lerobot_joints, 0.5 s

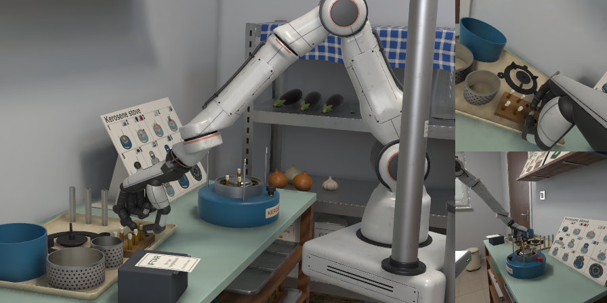R joints -41 18 121 -82 19 91, 532 358 38, 6 2 -100, 96 29 6, 6, tips 24 47 155, 25 87 157, 9 61 105, -14 58 94, -30 56 85. Torso joints 457. Base. Camera -789 1433 607, 68 -70 -21, -72 -70 2
{"j1.pos": -41.3, "j2.pos": 17.7, "j3.pos": 120.8, "j4.pos": -81.5, "j5.pos": 18.6, "j6.pos": 90.8, "grip.pos": 4, "thumb_x.pos": 24.3, "thumb_y.pos": 46.9, "thumb_z.pos": 155.0, "index_x.pos": 25.4, "index_y.pos": 86.7, "index_z.pos": 156.9, "middle_x.pos": 9.0, "middle_y.pos": 61.5, "middle_z.pos": 105.3, "ring_x.pos": -13.9, "ring_y.pos": 57.5, "ring_z.pos": 93.8, "little_x.pos": -30.0, "little_y.pos": 55.8, "little_z.pos": 84.5, "t1.pos": 457.3, "forward.pos": 0.0, "left.pos": 0.0, "turn_left.pos": 0.0}

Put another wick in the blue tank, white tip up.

{"j1.pos": -41.2, "j2.pos": 17.8, "j3.pos": 120.9, "j4.pos": -82.6, "j5.pos": 18.5, "j6.pos": 91.9, "grip.pos": 0, "thumb_x.pos": 24.3, "thumb_y.pos": 51.9, "thumb_z.pos": 154.9, "index_x.pos": 25.9, "index_y.pos": 78.6, "index_z.pos": 157.1, "middle_x.pos": 9.0, "middle_y.pos": 61.6, "middle_z.pos": 105.6, "ring_x.pos": -14.0, "ring_y.pos": 57.6, "ring_z.pos": 93.9, "little_x.pos": -30.5, "little_y.pos": 55.6, "little_z.pos": 84.7, "t1.pos": 457.3, "forward.pos": 0.1, "left.pos": -0.1, "turn_left.pos": 0.0}
